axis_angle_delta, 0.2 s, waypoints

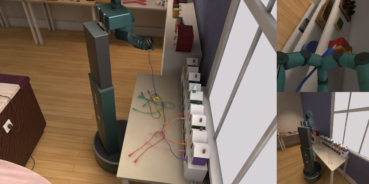R 588 463 129, 68 50 -53, 73 -54 42, 1, tips 0 -10 138, 5 3 134, -9 5 138. Base. Camera -496 -1215 1309, 37 64 -67, 88 -48 2

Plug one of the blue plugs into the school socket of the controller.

position: -0.2 -0.1 1.8; rotation: -0.62 0.78 -0.10 2.5; gripper: 0.0; thumb: 0.0 0.9 -0.7; index: -0.7 -0.4 -0.6; middle: 1.2 -0.7 -1.0
base: 0.0 0.0 0.0
